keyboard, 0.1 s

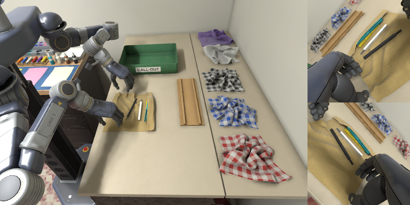R -222 600 519, 0 100 0, 97 0 23, 42, tips 14 18 125, 21 75 125, 4 75 125, -13 76 122, -28 77 109. L -195 598 730, 0 100 0, -95 0 31, 41, tips 15 -18 124, 21 -75 126, 4 -75 125, -13 -76 122, -28 -77 109. Base. Camera 641, -5 70 72, 100 7 0

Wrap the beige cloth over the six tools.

R> a1 f1 w1 L> a3 x1
